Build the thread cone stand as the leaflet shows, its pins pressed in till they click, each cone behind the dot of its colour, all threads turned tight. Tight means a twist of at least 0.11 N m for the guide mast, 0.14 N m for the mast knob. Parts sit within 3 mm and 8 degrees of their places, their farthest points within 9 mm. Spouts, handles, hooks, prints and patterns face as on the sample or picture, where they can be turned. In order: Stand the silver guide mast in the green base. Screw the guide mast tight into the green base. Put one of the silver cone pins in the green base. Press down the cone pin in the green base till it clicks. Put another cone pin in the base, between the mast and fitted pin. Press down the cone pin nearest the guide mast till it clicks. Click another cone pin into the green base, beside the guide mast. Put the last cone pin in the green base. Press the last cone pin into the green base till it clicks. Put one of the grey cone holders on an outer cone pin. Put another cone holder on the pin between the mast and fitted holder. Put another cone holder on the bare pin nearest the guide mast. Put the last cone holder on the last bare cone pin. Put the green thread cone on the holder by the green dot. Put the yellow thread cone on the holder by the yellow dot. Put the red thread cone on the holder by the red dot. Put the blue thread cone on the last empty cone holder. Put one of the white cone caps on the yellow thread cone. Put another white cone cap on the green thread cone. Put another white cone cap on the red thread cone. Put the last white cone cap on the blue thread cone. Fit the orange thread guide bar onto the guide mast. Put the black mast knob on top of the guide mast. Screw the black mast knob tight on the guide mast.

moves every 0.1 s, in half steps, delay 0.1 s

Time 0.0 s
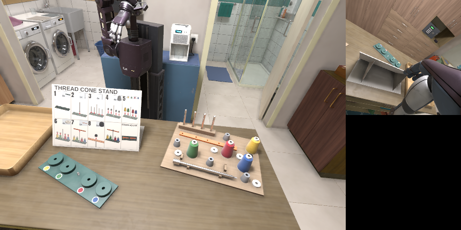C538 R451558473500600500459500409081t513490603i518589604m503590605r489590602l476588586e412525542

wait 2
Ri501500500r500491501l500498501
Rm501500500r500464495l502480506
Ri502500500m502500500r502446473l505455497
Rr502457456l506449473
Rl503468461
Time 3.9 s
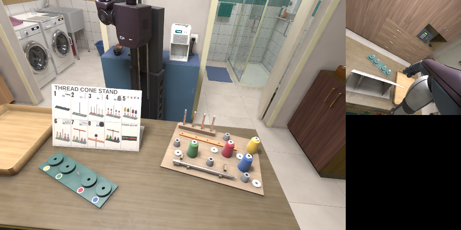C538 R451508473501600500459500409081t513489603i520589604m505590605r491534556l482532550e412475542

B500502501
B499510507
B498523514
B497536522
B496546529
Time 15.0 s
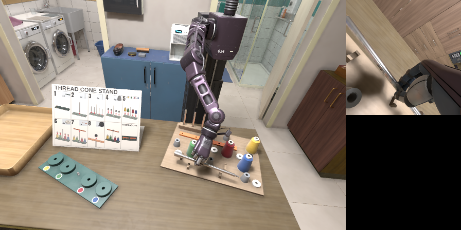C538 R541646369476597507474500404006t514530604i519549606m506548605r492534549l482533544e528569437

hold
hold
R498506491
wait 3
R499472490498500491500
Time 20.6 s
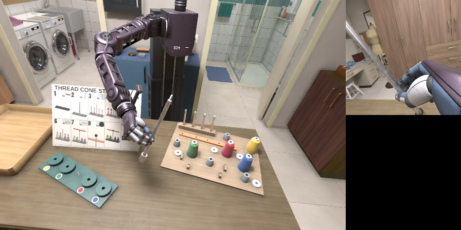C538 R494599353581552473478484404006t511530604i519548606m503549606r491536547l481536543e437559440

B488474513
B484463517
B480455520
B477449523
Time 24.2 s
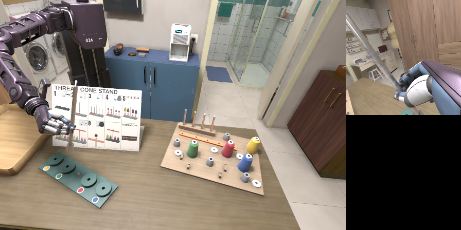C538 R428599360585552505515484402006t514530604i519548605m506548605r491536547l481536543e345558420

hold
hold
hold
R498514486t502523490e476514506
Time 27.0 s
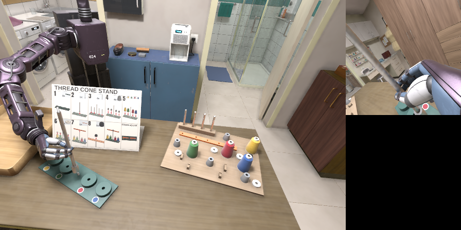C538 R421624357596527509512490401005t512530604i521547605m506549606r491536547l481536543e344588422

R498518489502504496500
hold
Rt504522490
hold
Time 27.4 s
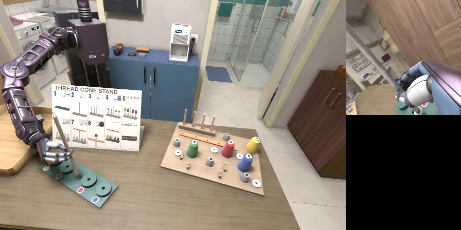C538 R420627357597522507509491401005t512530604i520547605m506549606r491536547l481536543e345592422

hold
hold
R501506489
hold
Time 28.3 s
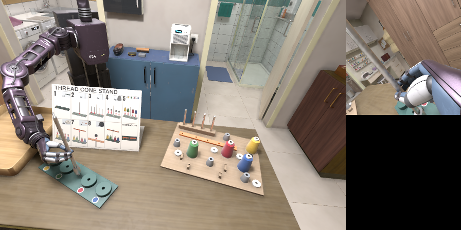C538 R420628357597524508509494401005t512530604i520547605m506549606r491536547l481536543e345591422

hold
hold
hold
hold
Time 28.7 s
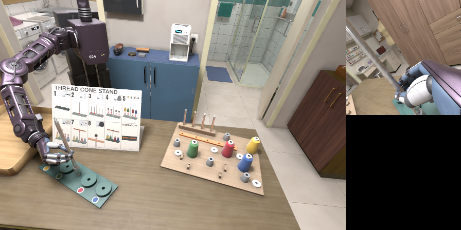C538 R420629357595528510510501400005t512530604i520547605m506549606r491536547l481536543e346588421

R499508487
R499512487
R498516486
R500518484
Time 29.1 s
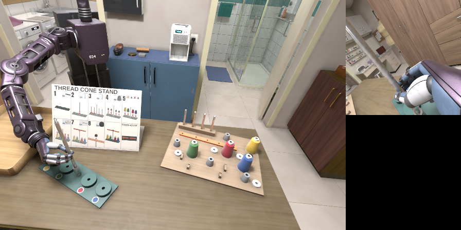C538 R420629357595528510510501400005t512530604i520547605m506549606r491536547l481536543e346588421

R501518486
R499518487
R498518489
R498518489
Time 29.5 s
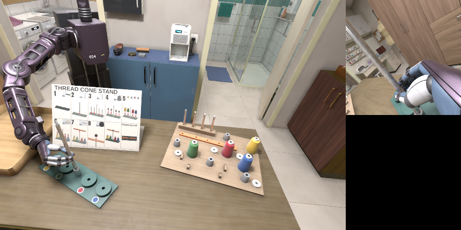C538 R420631356595528510510501400005t512530604i520547605m506549606r491536547l481536543e348590421

R499518487
hold
R499508487
hold
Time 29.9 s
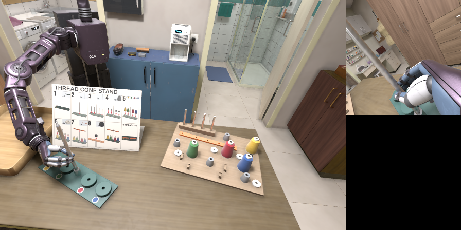C538 R420632356596528510510501400006t513530604i520547605m506549606r491536547l481536543e349591421

Rt504522490m499487493
hold
hold
hold
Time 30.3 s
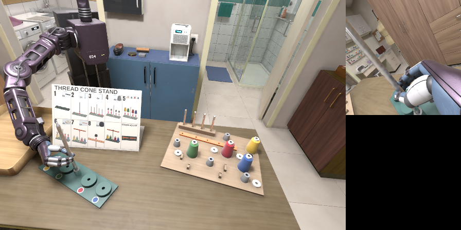C538 R420633356595528510510501400005t513530604i520547605m508548605r491536547l481536543e348591421

Rt503521492i498490496
Rt501510497i499496498m498494497
Rt500499500i500501500m500501500
Rt500498500i500503500m500503500
Rt500496500i500504500m501504500
Rt500493500i500509500m500508500r500500501l500500501
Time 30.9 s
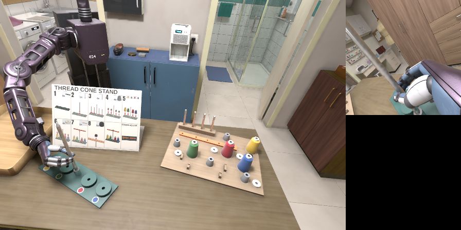C538 R420632356595528510510501400009t513527604i520549605m508550606r491536547l481536543e348591421

Ri500507500m499506500r500500503l501498504
Rt500497500m498504500r500499504l501497504
Ri500501500m498501500r501497504l500499503
R477508486r500498504l500500501
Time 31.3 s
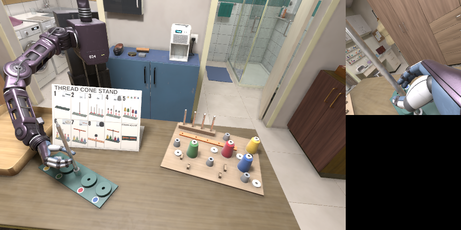C538 R420632356595528510510501400023t513521604i520557605m507557605r491536550l482534546e348590421

R447508483r500499504l500500501
R447508483l500500501
R473508484l500500501
Rl501500501
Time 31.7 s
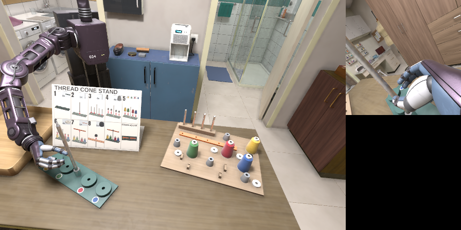C538 R413632356595528510510501400023t513522604i520557605m506557605r491533555l481533548e344590422

Rl501500501
hold
Rl500500501
Rt499496501i499506501m499495497
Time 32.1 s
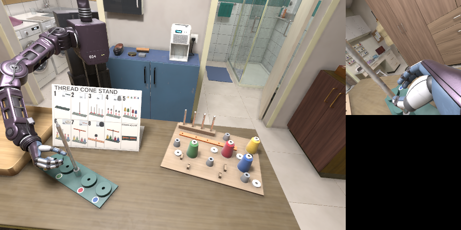C538 R413632355595528510510501400023t513522604i520557605m506557605r491534555l482533549e344590422

R498508489t499485502i497518502m498485485
Rt500475500i496526500m499481471
Rt500473498i495525497m500487467
Ri495515496m501494476
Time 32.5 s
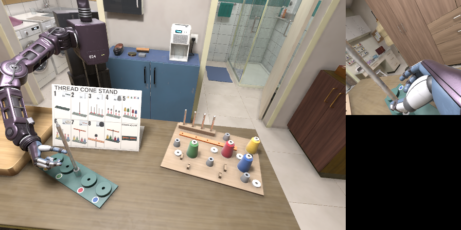C538 R412632355595528510510501400037t512508606i518574607m504542590r491534555l482533549e344590422

Rm501499486
Rm501500493
hold
R491508490t500510501i500489502m500500499l501499501
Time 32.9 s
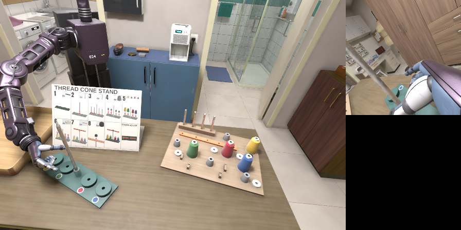C538 R412632355595528510510501400060t512490603i513589604m505537564r491534555l482533549e344590422

R465506494500506500500t500516501i500482502
R433504500500512500500i500484501
R410500510501516501500t500511500i500488500
R401498518500518503500t500502500i500499500
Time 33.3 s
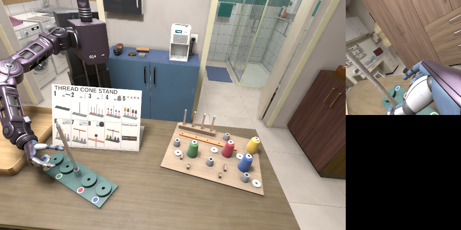C538 R406632356596528506505501400039t512504605i513573605m505537563r491534555l482532550e337589423

R398498524500520503500t500508500i500493500m500500499r500500499l500500499
R399502528501520504500t500504500i500496500m500499500r500501500l500501500
R403504530501520504500r500500501
R402506531501520504500i500499500r500500501
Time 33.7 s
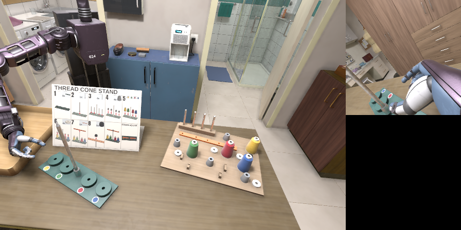C538 R386631362595531492491501400028t512511605i513566605m505537562r491534555l482533550e317585432

R402510531501518504500t501507499i501492499m500500499r500500499l500500499
R403512530502518506500t501500500i500499500m500501500r500500499l500499500
R403514530501520507500t500507499i500494499m500501499l500500499
R405516531501520507500t499499500i499504500m500500501l500500501
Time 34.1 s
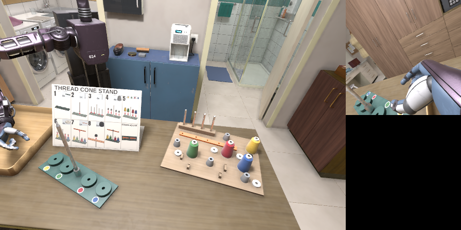C538 R366632370592534479477502403021t513515604i513561605m505536562r492534555l482533550e305578441

R410518529502518506500r500500501
R425516521502516506500e462468544
R455512510t500499500
R483508499501504501500
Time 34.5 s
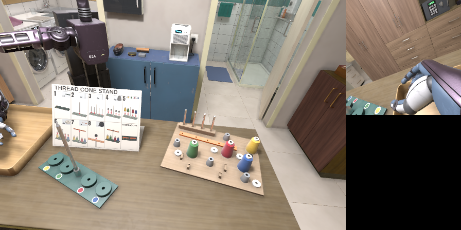C538 R348634376586539467464501407023t512514604i512564605m505536563r492534556l482533550e298572448

hold
hold
hold
R497500497
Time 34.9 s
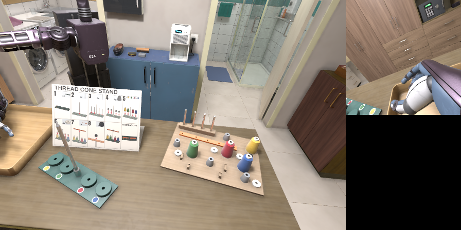C538 R346634377585540466462501407024t512514604i512565605m505536563r492534556l482533550e298572449

R497488497e488468516
R499472496e489452515
R500458494e489438515
R499450496e486434520
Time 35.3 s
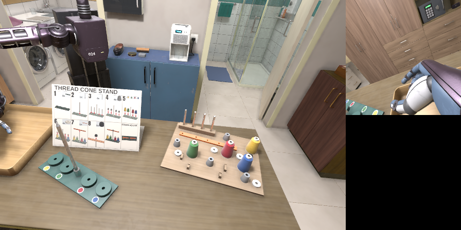C538 R346630377585540466462501407024t512514604i512565605m505536563r492534556l482533550e298568449

R498448494e485434522
R498452494e486436520
R498460494e488440519
R496468496e488446516
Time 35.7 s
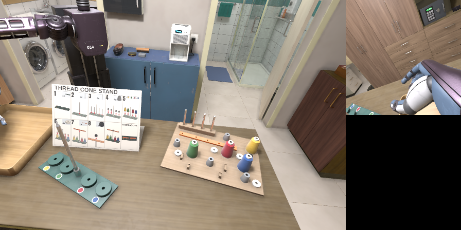C538 R346618377585540466462501407024t512514604i512565605m505536563r492534556l482533550e297558450

R498472494e489448515
R499480496e492454509
R499496496
hold
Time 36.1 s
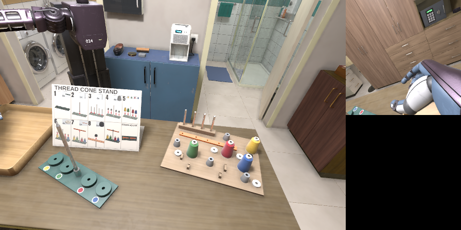C538 R346612377585539466462501407024t512514604i512565605m505536563r492534556l482533550e298550449

hold
hold
hold
B500500502
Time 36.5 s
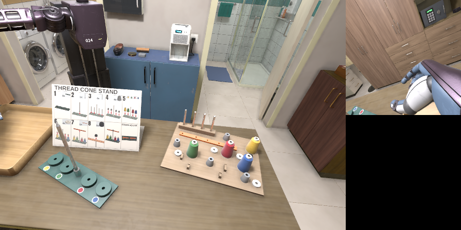C538 R346613377585540466462501407024t512514604i512565605m505536563r492534556l482533550e298550449

B499500509
B498499520
B497498533
B496497544
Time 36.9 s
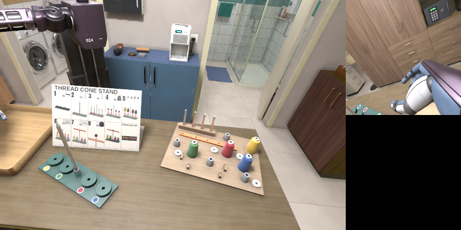C538 R352612376587540469466501406024t512514604i512565605m505536563r492534556l482533550e300550447

B495497554
B495496562
B494496570
B494496575
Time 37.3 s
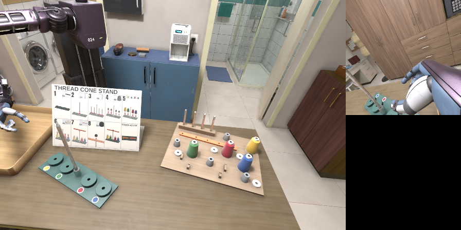C538 R377612374590540484482501402024t512514604i512565605m505536563r492534556l482533550e312550436

B494496578
B494495579
B493495578
B493495575
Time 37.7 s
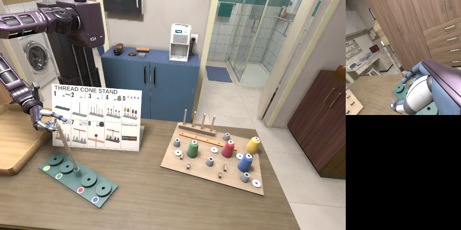C538 R411612379592540505505501400024t512514604i512565605m505536563r492534556l482533550e334550424

B495495573
B496495564
R477512475 B495496555
R486510478 B495497544
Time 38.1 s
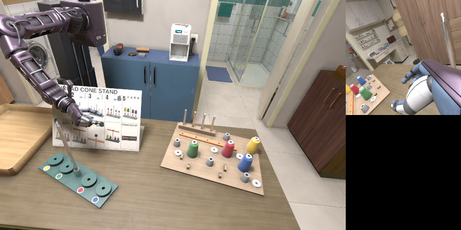C538 R440612390588540524526501403024t512514604i512565605m505536563r492534556l482533550e355550418

R497506487 B496499534
B498500522
R502506490 B499500511
hold
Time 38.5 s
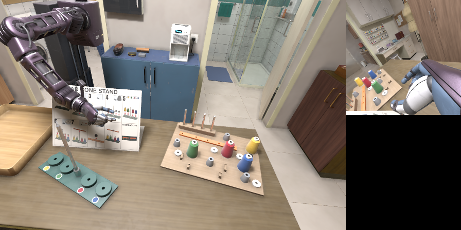C538 R451612396586540532535501406024t512514604i512565605m505536563r492534556l482533550e366550417

hold
hold
hold
hold
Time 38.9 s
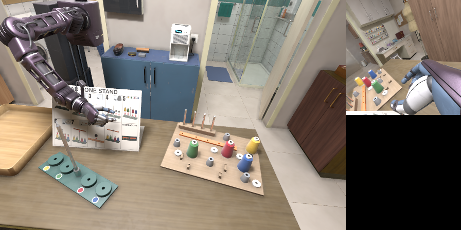C538 R451613396586540532535501406024t512514604i512565605m505536563r492534556l482533550e366550417

R499506487
hold
hold
hold
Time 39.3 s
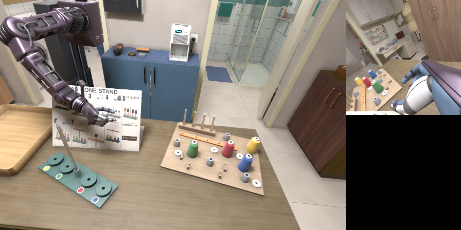C538 R451613396586540532535501406024t512514604i512565605m505536563r492534556l482533550e366550417

R485514486498506504500
R469522480495510512500
R444540470493516519500
R427556460496520522500
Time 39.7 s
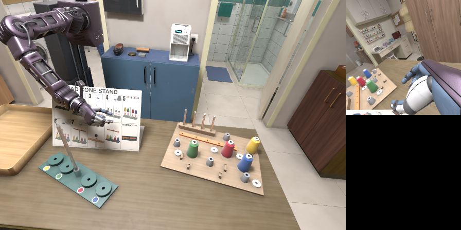C538 R447615394585546527530501405024t512514604i512565605m505536563r492534556l482533550e365549417

R418568453496524522500
R420572446496524522500
R422574439496524522500
R426574435497524521500
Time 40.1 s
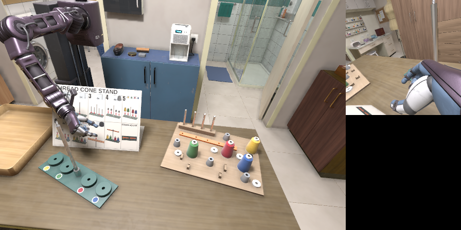C538 R431628385579560512514502401024t512514604i512565605m505536563r492534556l482533550e365549417

R432574429499528520500
R438574421499530517500
R450572413500530516500
R461568411501530513500
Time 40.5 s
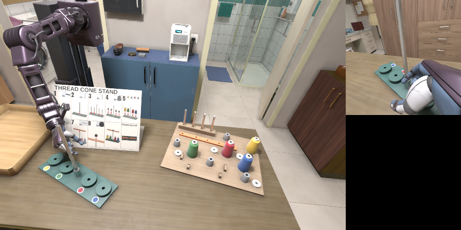C538 R417641372571570497495501400024t512514604i512565605m505536563r492534556l482533550e371555416

R481558421501530507500
R498544438500526503500
R504528459501516499500
hold
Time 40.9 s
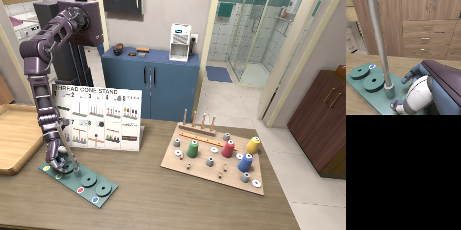C538 R414650359565575485478499402024t512514604i512565605m505536563r492534556l482533550e379565417

hold
R499510487500502497500
R499510487
hold
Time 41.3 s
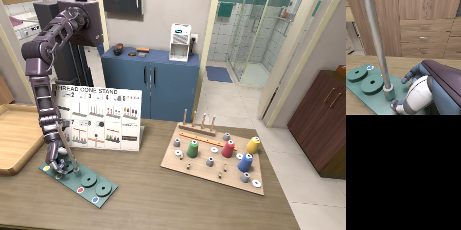C538 R414650358565574484476500403024t512514604i512565605m505536563r492534556l482533550e380567417

hold
hold
hold
R494510487
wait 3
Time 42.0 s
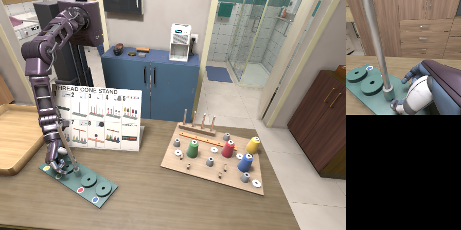C538 R414650358565574484476500403024t512514604i512565605m505536563r492534556l482533550e380566417

R531524481
R560534477
R552530492
R519518510
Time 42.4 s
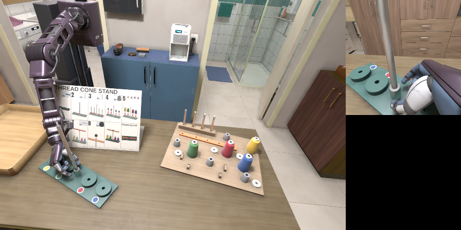C538 R419652358565574484476500403024t512514604i512565605m505536563r492534556l482533550e383570418

R491510511500498500500
R478510506
R478510509i500495500
R482510513i500493500
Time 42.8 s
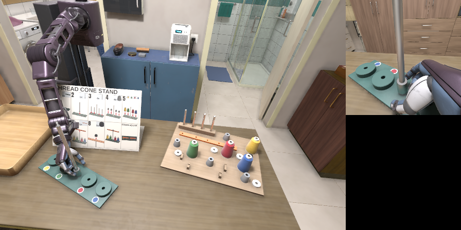C538 R420653361565575484476500403026t512514604i512570605m505536563r492534556l482533550e383569418

R496510514i501492500
R509510513i501491500
R519510510i502490500
R524510509i503489500
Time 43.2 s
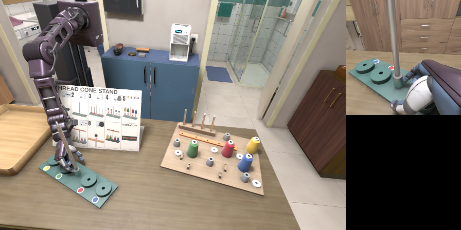C538 R418653365565575484476500403026t512514604i511570605m505536563r492534556l482533550e381567417

R515510511i503490499
R494510508i501498499
R466510477i499504500
R458510444
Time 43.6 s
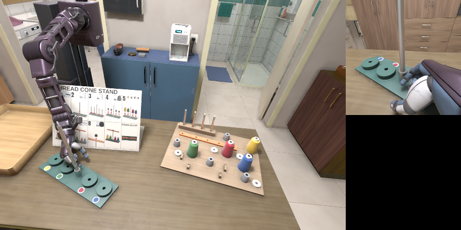C538 R421653368565575484476500403021t512514604i514559605m505536563r492534556l482533550e381566417

R494512427
R539512436i500502500
R543512470
R520510501
